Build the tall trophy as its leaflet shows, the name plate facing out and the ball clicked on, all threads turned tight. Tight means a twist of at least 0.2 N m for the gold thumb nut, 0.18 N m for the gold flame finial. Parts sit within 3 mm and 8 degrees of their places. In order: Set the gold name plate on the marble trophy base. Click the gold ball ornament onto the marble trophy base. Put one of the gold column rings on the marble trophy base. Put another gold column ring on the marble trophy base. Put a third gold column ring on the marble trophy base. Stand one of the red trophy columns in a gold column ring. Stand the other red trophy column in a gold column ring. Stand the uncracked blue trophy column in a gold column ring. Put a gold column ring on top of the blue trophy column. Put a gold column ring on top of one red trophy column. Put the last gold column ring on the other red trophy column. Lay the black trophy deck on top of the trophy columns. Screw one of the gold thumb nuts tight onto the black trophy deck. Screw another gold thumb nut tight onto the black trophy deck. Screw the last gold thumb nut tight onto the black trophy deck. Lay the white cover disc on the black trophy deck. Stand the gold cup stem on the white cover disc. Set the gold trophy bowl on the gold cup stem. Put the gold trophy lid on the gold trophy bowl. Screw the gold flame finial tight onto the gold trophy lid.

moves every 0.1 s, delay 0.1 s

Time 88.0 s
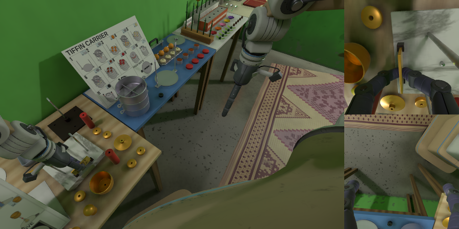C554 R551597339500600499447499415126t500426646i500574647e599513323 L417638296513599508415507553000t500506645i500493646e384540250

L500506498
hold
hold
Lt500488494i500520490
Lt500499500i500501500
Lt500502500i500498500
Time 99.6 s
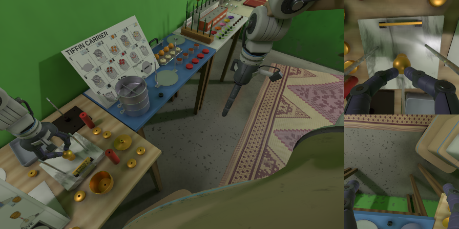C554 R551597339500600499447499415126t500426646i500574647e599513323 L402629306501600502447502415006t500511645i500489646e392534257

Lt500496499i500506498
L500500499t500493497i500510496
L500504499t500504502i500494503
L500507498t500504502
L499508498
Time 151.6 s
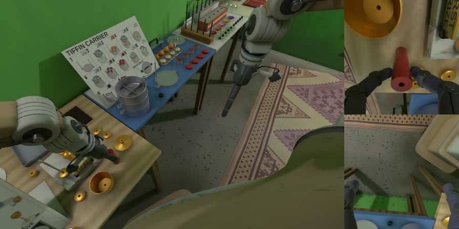C554 R551598339500600499447499415126t500426646i500574647e599513323 L443637305511598517415500553023t500520646i500480647e401536263

L493485498t500486494i500522491
L489474499500497500500t500487495i500521492
L484462499500494500500t500488496i500520493e491473492
L484456497500489500500e491469490
L486454495500484500500e492470489
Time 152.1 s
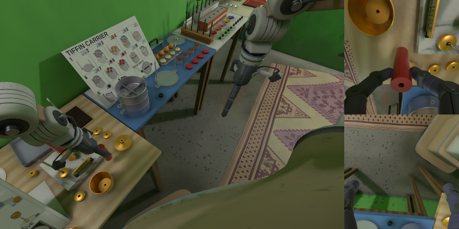C554 R551598339500600499447499415126t500426646i500574647e599513323 L436622305509598519411500545022t500520646i500481647e396525259

L483457492500481500500t500488496i500519493e490473486
L474460488500478500500t500489496i500518493
L466465485499477500500i500517494
L462469483499477500500t500490497i500516494
L459471481499476500500
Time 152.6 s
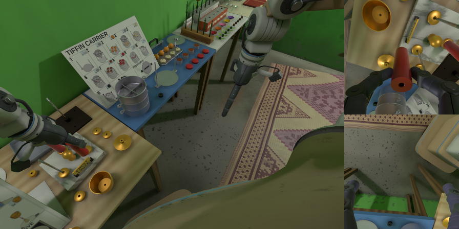C554 R551598339500600499447499415126t500426646i500574647e599513323 L422602299501598521400500508022t500520646i500481647e387512248

L459473481500477500500
L462475483500479500500t500490497i500515495e487486474
L468479485499482500500
L476484488499486500500t500491497i500514495
L484489492499491500500
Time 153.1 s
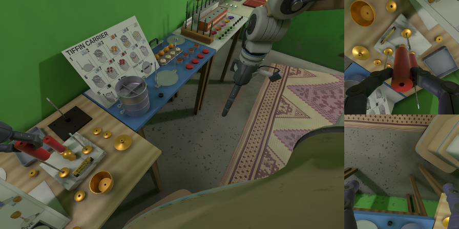C554 R551598339500600499447499415126t500426646i500574647e599513323 L404591292495598521404500473022t500520646i500481647e379506234

L491493496500495501500i500513495
hold
Lt500492497
hold
L500499498
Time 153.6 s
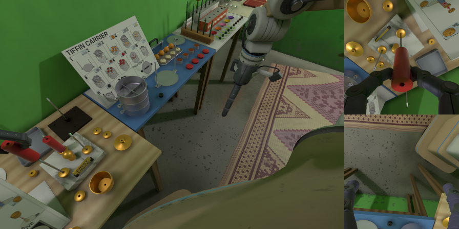C554 R551598339500600499447499415126t500426646i500574647e599513323 L402589291493598520405500469023t500521646i500481646e379505233

L500501498t500490497i500515495
L500503499t500489496i500516494
L500506499499500499500t500488496i500517494
L500507499
L500506499t500489496
L500504499
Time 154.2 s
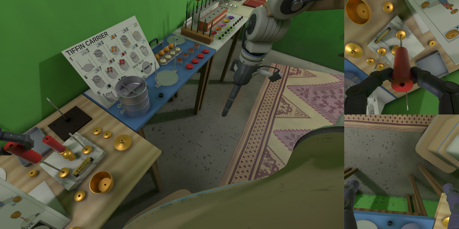C554 R551598339500600500447499415126t500426646i500574647e599513323 L402592291494598519405500469022t500520646i500481646e379507234

L500503498
L500503498
L500503498
L500503498
L500502498
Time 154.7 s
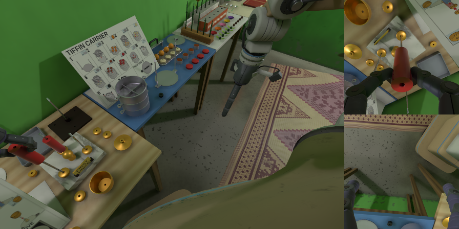C554 R551598339500600500447499415126t500426646i500574647e599513323 L402595291494598519405500469022t500520646i500481646e379509235

hold
hold
L500499499
hold
L500505499
L500515498
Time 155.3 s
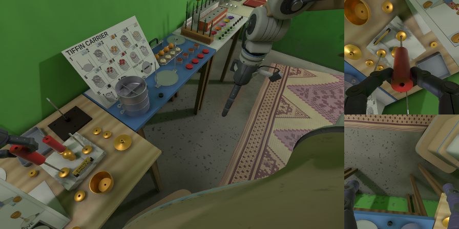C554 R551598339500600500447499415126t500426646i500574647e599513323 L402596291494598519405500469022t500520646i500481646e378510235

L500526498
L500535499
L499539499e499523510
L500541498e500523510
L500537498
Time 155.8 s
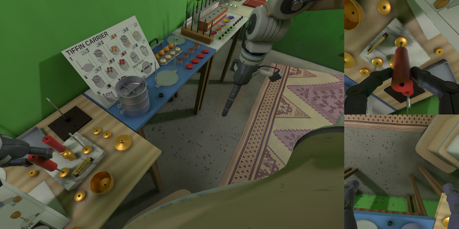C554 R551597339500600500447499415126t500426646i500574647e599513323 L402615291494598519405500469022t500520646i500481646e378520240

L500530498
L500521499
L500512499
L500506498
hold
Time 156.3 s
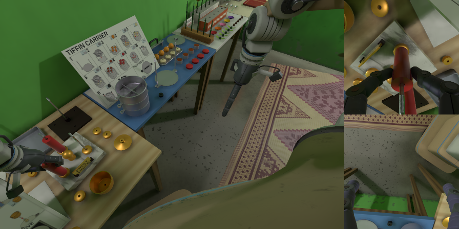C554 R551597339500600500447499415126t500426646i500574647e600513323 L402625291494598519405500469022t500520646i500481646e378527242

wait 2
Lt500492498i500513496
Lt500497499i500505499
L500499499t500501500i500499500
Lt500503500i500497500
Lt500505500i500495500
Lt500509500i500491500
Lt500506500i500493500
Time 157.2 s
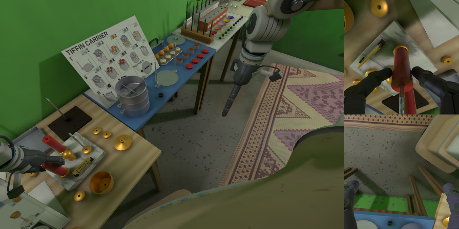C554 R551597339500600499447499415126t500426646i500574647e599513323 L402626291494598519405500469031t500525646i500477647e378528242

hold
hold
hold
L500497498
L500490498
L500480499
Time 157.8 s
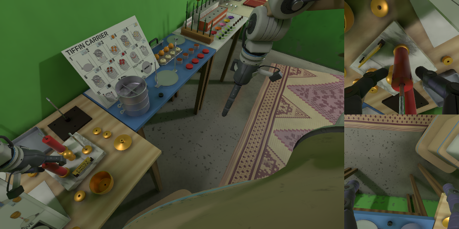C554 R551597339500600499447499415126t500426646i500574647e600513323 L402624291494598519405500469041t500529646i500471647e377527241

L500465499
L500451499
L498446499e503467490
L495446501e505466489
L488452505
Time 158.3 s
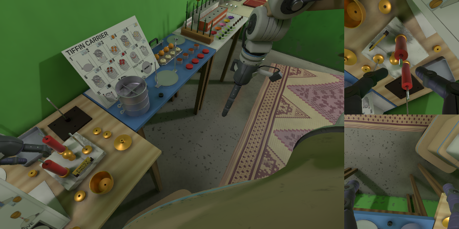C554 R551597339500600499447499415126t500426646i500574647e599513323 L401601291494598520405500469041t500529646i500471647e378512236

L480461509499501500500
L471475513498503500500
L463488516497505499500
L457501519496506499500
L454510520496507499500
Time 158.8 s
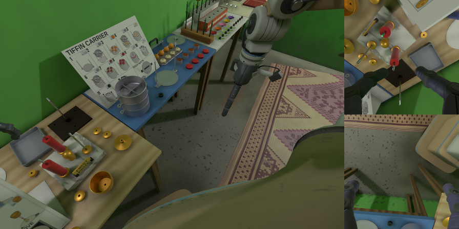C554 R551597339500600500447499415126t500426646i500574647e599513323 L385590299497599516403501475041t500529646i500471647e380508236

L453516517497507500500
L454520509497507501500
L459522496497506501500
L464522483497506501500
L470522469497506500500e487517491
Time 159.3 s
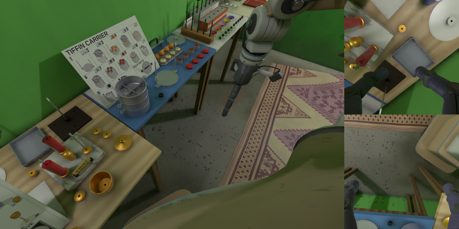C554 R551597339500600500447499415126t500426646i500574647e600513322 L362601301499600509401500487041t500529646i500471647e382517244

L476521459497507500500e480515479
L481522454497507500500
L483523452496507501500
L485526454496507501500e484516475
L487529458496506500500e487520479
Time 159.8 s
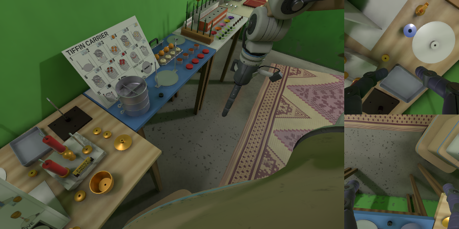C554 R551597339500600500447499415126t500426646i500574647e600513323 L351613279500600503400500500041t500529646i500471647e371523230

L490530468497504500500e491520486
L494526481e495519493
L498519490e499515498
L500513495e499510501
L500505498e501507502
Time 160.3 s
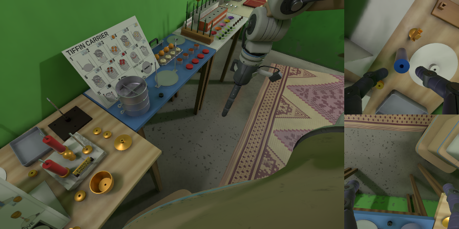C554 R551598339500600500447499415126t500426646i500574647e600513323 L348626269500600500400500504041t500529646i500471647e368532224

Le500502503
hold
hold
L501506500
L501514500
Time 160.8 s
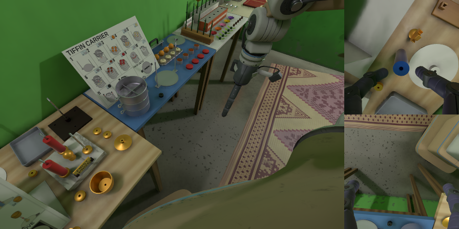C554 R551598339500600500447499415126t500426646i500574647e600513323 L348628269500600500400500503041t500529646i500471647e368533225

L501519500
L501518499
L501513499
L501507499
L501503499
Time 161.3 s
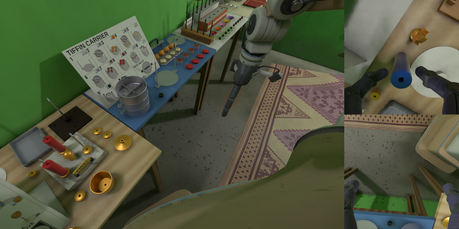C554 R551598339500600500447500415126t500426646i500574647e600513323 L348637269500600500400500503041t500529646i500471647e369538227

L501500499
hold
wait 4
L502498499
hold
hold
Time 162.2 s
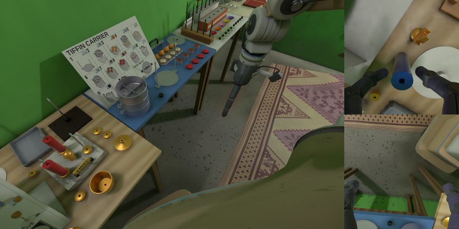C554 R551598339500600500447499415126t500426646i500574647e600513323 L348637269500600500400500503041t500529646i500471647e369538227

hold
Lt500489500i500511500
Lt500493499i500510498
L501499499t500496500i500504500
Lt500498499i500503499
Lt500487496i500516495
Lt500478491i500530486
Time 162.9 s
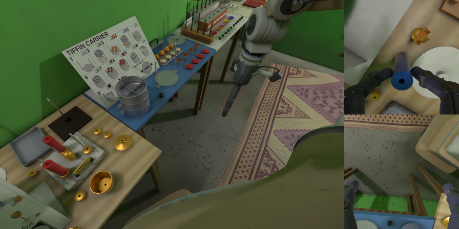C554 R551598339500600500447499415126t500426646i500574647e600513323 L348637269500600500400500503026t500522646i500479646e369538227

Lt500474488i500536481
Lt500477489i500534482
L499493498t500478490i500532484
L496484496t500479491i500531485
L493473494i500530485
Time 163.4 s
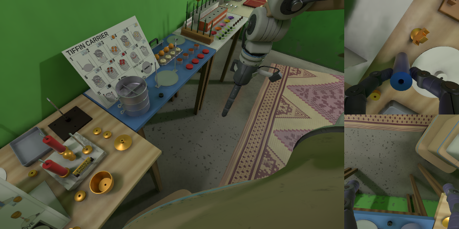C554 R551598339500600500447499415126t500426646i500574647e600513323 L348634269500600500400500503021t500519645i500481645e369537226

L491463492t500480492i500530486
L496461498
L506467508
L516471520i500529487
L524472530t500481492i500528487
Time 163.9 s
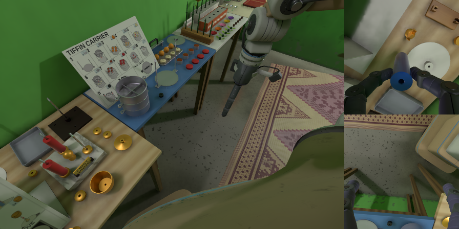C554 R551598339500600500447500415126t500426646i500574647e600513323 L348617272500600500400500503021t500519645i500481645e369527225

L529473536i500527488
L531474538t500482493
L532476538e524486537
L532476537e528482536
L534476534t500483493i500526489
